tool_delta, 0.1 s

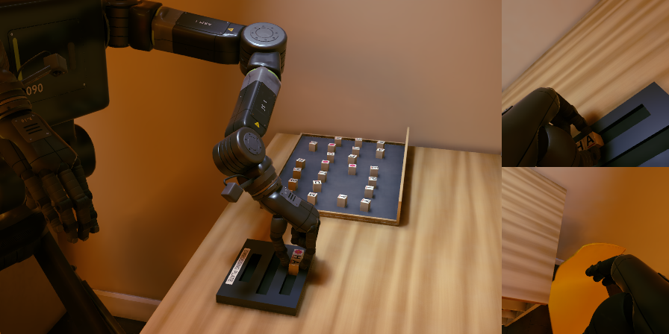R -252 375 695, 0 100 0, 81 0 -59, 96, tips 15 -12 123, 21 106 124, 4 106 125, -13 107 122, -28 104 102. L 81 586 907, 3 100 1, -96 3 28, 7, tips 16 -30 124, 16 -60 126, 7 -45 63, -10 -43 56, -22 -42 51. Base. Camera 619, 0 41 91, 100 0 0

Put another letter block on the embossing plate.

R500500500500500500500 L500502499500500500502t500501500i500499500m500500500r500501500l501500500 B500500500
